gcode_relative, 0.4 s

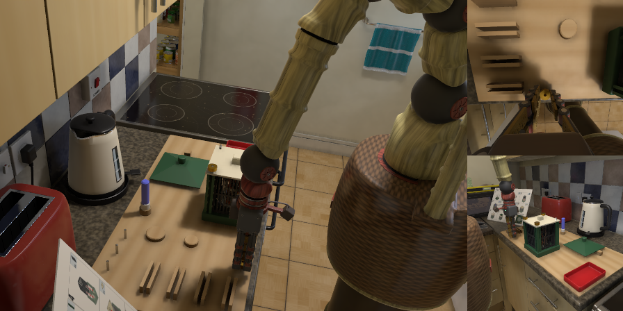R 339 335 958, 0 0 -100, 28 -96 0, 22. Camera 115 1074 1738, 30 -79 -54, -90 -42 11

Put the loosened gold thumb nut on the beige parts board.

G91 G1 X-0.7 Y0.1 Z-10.4 A0.0 B0.0 C-0.4 S12.2
